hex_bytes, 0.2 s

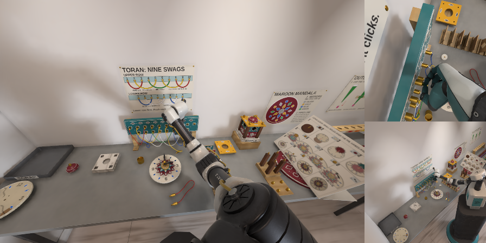R -64 511 634, -66 66 36, 71 71 0, 0, tips 18 38 105, 20 54 107, 7 43 66, -10 41 59, -21 40 53. Base. Head -45 35. Camera 717, 0 58 82, 100 0 0

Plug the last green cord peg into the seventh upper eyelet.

7F680A7CA8087EF7EEDDD8057BB81E7F884B80380A7F981B8007F881A8007FA8308037FD7FF800800
